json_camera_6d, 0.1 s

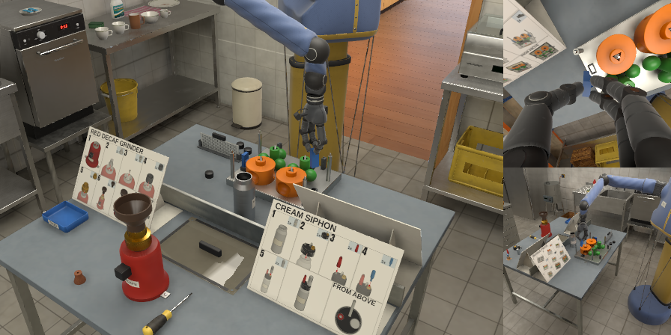R 231 -75 1851, 5 87 48, -41 -42 81, 8, tips 0 -17 176, 15 14 178, -15 14 178. Base. Camera 1192, -1 -84 -54
{"arm": {"position": [0.231, -0.075, 1.851], "rotation": [-0.909, 0.237, -0.342, -0.413, -0.425, 0.805], "gripper": 0.008, "thumb": [0.000, -0.017, 0.176], "index": [0.015, 0.014, 0.178], "middle": [-0.015, 0.014, 0.178]}, "base": [0.000, 0.000, 0.000]}

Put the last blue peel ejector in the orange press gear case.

{"arm": {"position": [0.238, -0.064, 1.863], "rotation": [-0.754, 0.347, -0.558, -0.657, -0.386, 0.648], "gripper": 0.000, "thumb": [0.000, 0.004, 0.166], "index": [0.015, -0.002, 0.171], "middle": [-0.015, -0.002, 0.172]}, "base": [0.000, 0.000, 0.000]}
